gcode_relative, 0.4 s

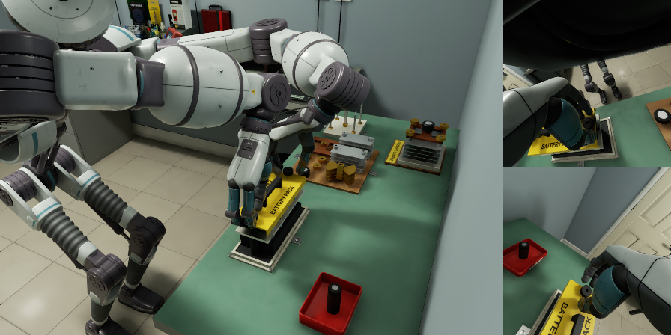R 725 -110 140, -1 0 -100, -1 -100 0, 33, tips 21 32 153, 34 85 155, 9 85 154. L 732 81 141, 1 1 -100, 97 26 1, 32, tips 21 -32 153, 33 -85 155, 9 -86 154. Base. Camera 1040 -680 674, -40 74 -54, 89 45 -5

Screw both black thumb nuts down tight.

T1 G91 G1 X-0.3 Y0.0 Z2.6 A0.2 B-0.5 C40.4 S31.5
T1 M100 (index) 0.0 -1.1 0.0
T1 M100 (middle) 0.0 -1.5 0.0
T2 G91 G1 X-0.8 Y0.6 Z2.2 A-0.2 B0.2 C40.6 S32.6
